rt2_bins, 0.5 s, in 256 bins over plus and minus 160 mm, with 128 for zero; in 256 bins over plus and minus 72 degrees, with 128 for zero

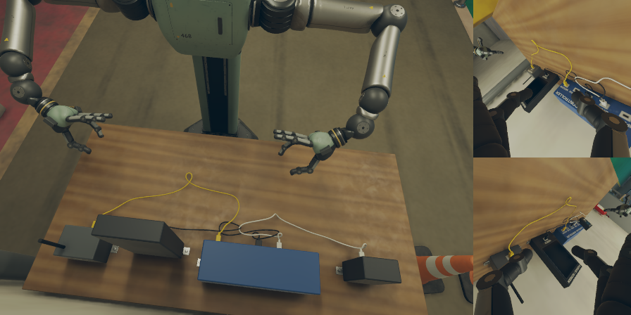R 487 -321 987, 37 78 -50, -50 62 60, 59, tips 0 -39 145, 23 102 129, 0 38 146, -23 102 129. L 485 326 989, 35 -80 -49, 50 60 -62, 59, tips 0 39 145, 23 -103 129, 0 -38 146, -23 -103 129. Base. Camera 877 180 1724, -47 -3 -88, -11 99 2

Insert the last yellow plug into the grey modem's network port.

1 128 128 128 128 128 128 133 128 128 128 128 128 128 128 128 128 128 128 128 128 128 128 128 128 128 134 128 128 128 128 128 128 128 128 128 128 128 128 128 128 128
